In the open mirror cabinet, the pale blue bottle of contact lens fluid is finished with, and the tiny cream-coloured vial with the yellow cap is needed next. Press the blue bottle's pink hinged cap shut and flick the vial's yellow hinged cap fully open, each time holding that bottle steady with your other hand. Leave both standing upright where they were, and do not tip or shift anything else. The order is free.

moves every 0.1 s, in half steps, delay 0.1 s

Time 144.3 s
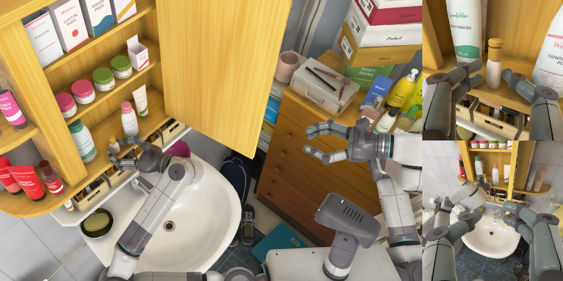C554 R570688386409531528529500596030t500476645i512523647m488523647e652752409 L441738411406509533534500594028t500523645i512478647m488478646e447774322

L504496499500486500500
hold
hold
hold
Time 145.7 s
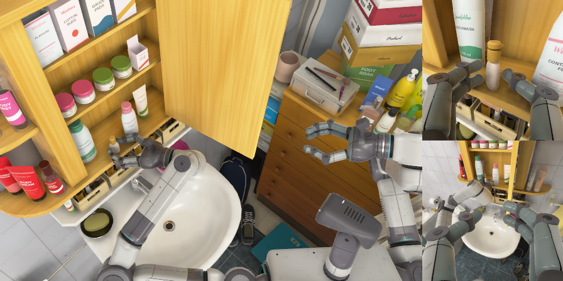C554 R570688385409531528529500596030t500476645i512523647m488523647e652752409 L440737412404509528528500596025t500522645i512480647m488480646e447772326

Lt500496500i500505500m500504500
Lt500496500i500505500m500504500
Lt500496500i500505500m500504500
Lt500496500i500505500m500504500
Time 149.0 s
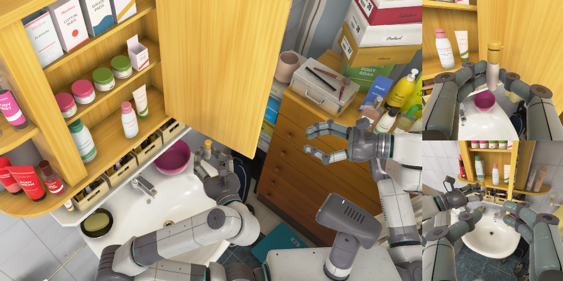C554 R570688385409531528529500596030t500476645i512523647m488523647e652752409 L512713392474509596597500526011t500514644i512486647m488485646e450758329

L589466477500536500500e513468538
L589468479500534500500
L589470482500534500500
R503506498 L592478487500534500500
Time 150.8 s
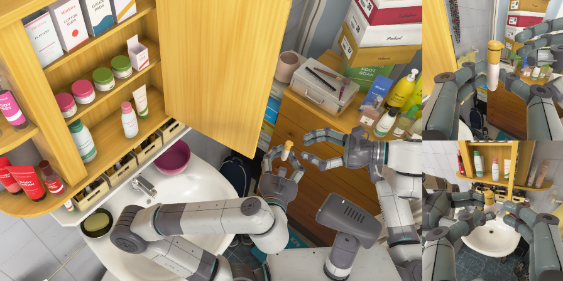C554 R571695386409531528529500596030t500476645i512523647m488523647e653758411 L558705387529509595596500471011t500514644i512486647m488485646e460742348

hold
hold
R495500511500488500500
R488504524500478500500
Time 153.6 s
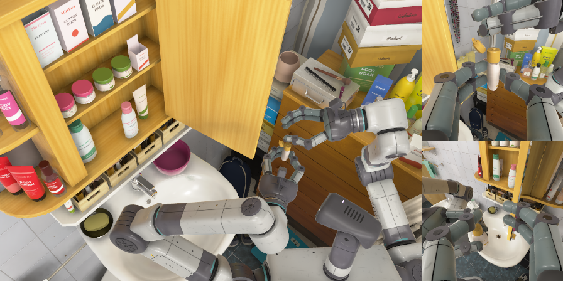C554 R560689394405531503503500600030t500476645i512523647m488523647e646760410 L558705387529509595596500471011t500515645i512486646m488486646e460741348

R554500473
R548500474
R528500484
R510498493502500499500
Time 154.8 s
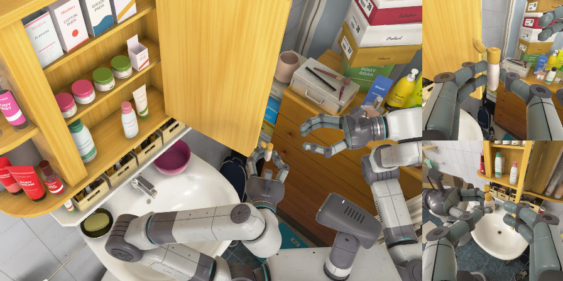C554 R569690389405532503503500600030t500476645i512523647m488523647e650761411 L541705386511509599599500489011t500515645i512486646m488486646e455747341

L406512500500476500500
L404520504500480500500
L406526504500484500500
L404528504498486501500
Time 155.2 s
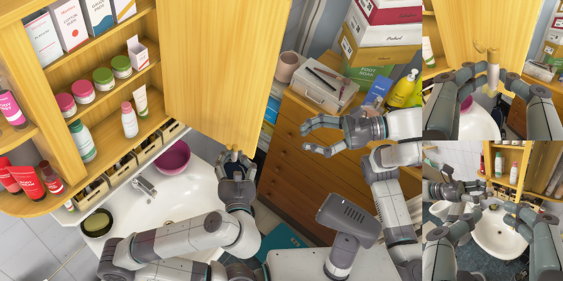C554 R569690389405532503503500600030t500476645i512523647m488523647e650761411 L519710388497509600600499503011t500515645i512486646m488486646e448762327

L406528504498486501500
L408528506500486500500
L409528505500488500500e508576412
L408528506500488500500e515572422
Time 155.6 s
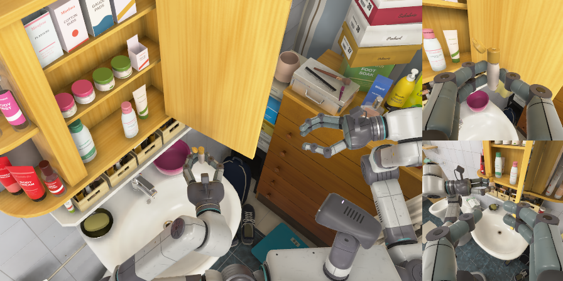C554 R569690389405532503503500600030t500476645i512523647m488523647e650761411 L498717390487509599599500513011t500515645i512486646m488486646e448780307

L406528507500486500500e521564430
L403530507497486500500e523556436
L405528505499486498500e525548442
L406528507500486500500e524542452
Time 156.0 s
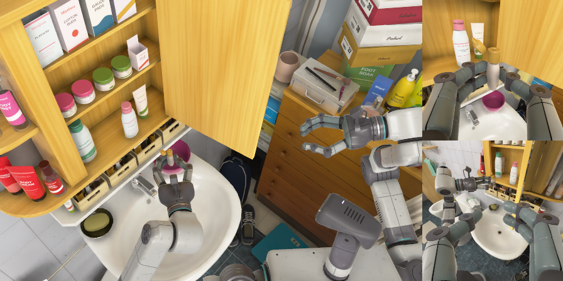C554 R569690389405532503503500600030t500476645i512523647m488523647e650761411 L477724392477510597597499523011t500515645i512486646m488486646e452792293

L408528506500486500500e523536461
L408528506500488500500e522532466
L409526507500488500500e519524471
L409526512500488500500e515514479
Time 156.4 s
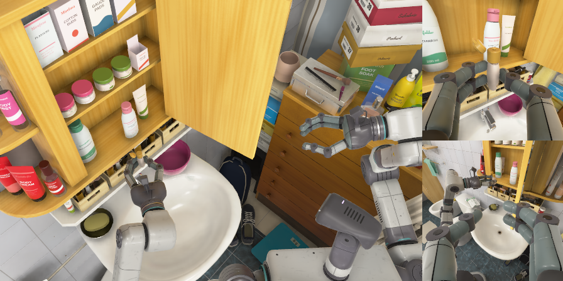C554 R569690389405532503503500600030t500476645i512523647m488523647e650761411 L456731395469510594595499532011t500515645i512486646m488486646e457799286

L422522522498490501500t500480490i500521490e504504492
L438516533500492500500
L457508549500494500500
R503496498 L470500557
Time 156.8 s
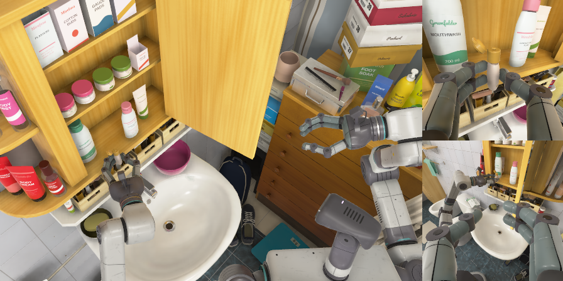C554 R569690389405532503503500600030t500476645i512523647m488523647e650761411 L441735403463511592593499537011t500515645i512486646m488486646e457798286

L479500553
L485502541
L491504524e492496516
L497504512
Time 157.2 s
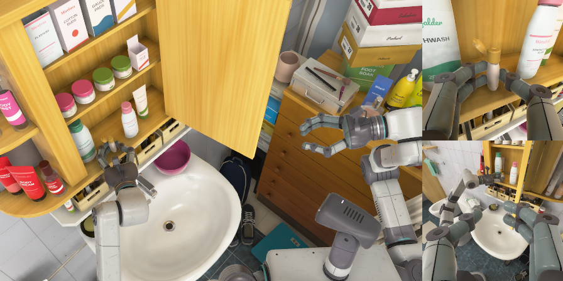C554 R569690389405532503503500600030t500476645i512523647m488523647e650761411 L437736412463511592593499538011t500515645i512486646m488486646e454794290

L500500503
L502500499
hold
hold
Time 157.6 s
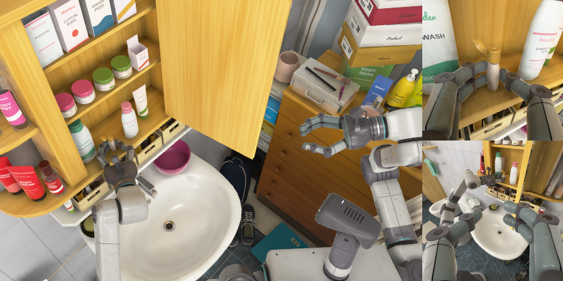C554 R569690389405532503503500600030t500476645i512523647m488523647e650761411 L437737413463511592593499538011t500515645i512486646m488486646e454794290

Lt500490496i500511496m500510496
Lt500501500i500501500m500501500
L503498498i500499500m500499500
Lt500501500i500498500m500498500
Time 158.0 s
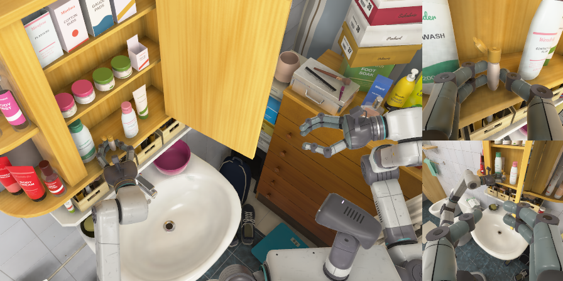C554 R569690389405532503503500600030t500476645i512523647m488523647e650761411 L437737413463511592593499538015t500517645i512485647m488485646e454794290

Lt500501500i500498500m500498500
Lt500502500i500497500m500497500
Lt500506500i500494500m500494500
Lm500495500
Lt500504500
hold
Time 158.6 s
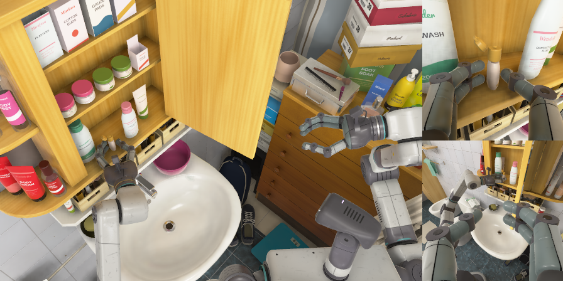C554 R569690389405532503503500600030t500476645i512523647m488523647e650761411 L437737413463511592593499538026t500522645i512479647m488479646e454794290

L505496494
L508496487
L514494472
L521492455
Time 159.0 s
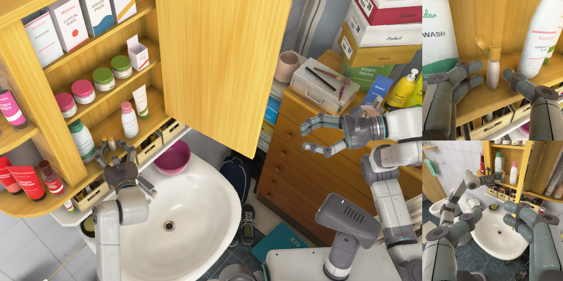C554 R569690389405532503503500600030t500476645i512523647m488523647e650761411 L438737411463511592593499538028t500523645i512478647m488478646e455795288

L526492441
L530490433e519526476
L531486430e519526481
L530484433e517522483
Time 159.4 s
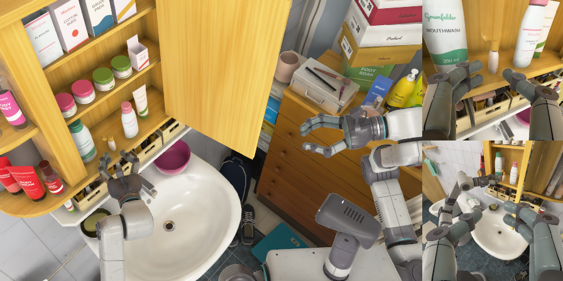C554 R569690389405532503503500600030t500476645i512523647m488523647e650761411 L443736399462510592593499538028t500523645i512478647m488478646e459801283

L527484443e514516482
L520488460e508508491
L511490477e502506499
L505494489
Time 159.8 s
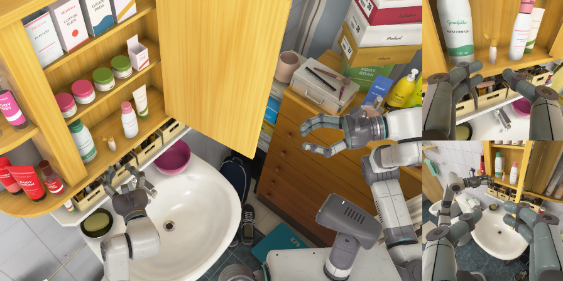C554 R569690389405532503503500600030t500476645i512523647m488523647e650761411 L447734388463511592593499538028t500523645i512478647m488478646e461803280

hold
L503496498
hold
hold
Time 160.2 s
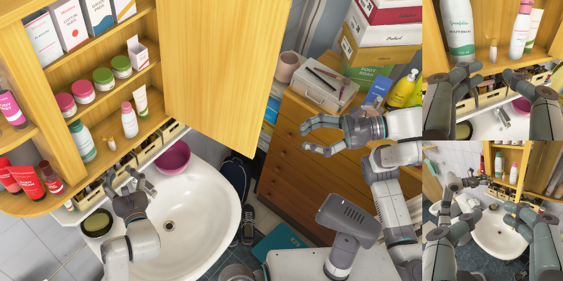C554 R569690389405532503503500600030t500476645i512523647m488523647e650761411 L447734388463511592593499538028t500523645i512478647m488478646e461804280

hold
hold
hold
hold
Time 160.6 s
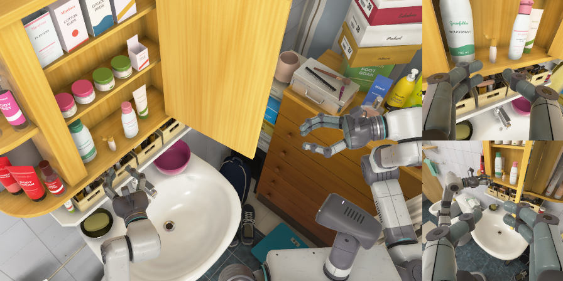C554 R569690389405532503503500600030t500476645i512523647m488523647e650761411 L447734388463511592593499538028t500523645i512478647m488478646e461804280

hold
hold
hold
hold
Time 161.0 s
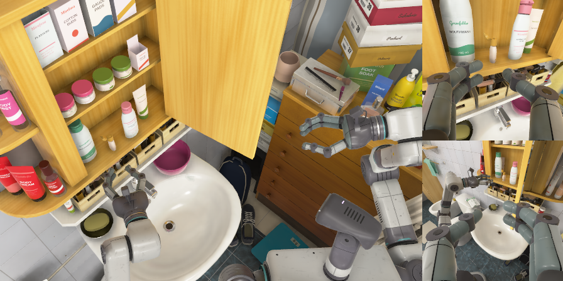C554 R569690389405532503503500600030t500476645i512523647m488523647e650761411 L447734388463511592593499538028t500523645i512478647m488478646e461804280

done
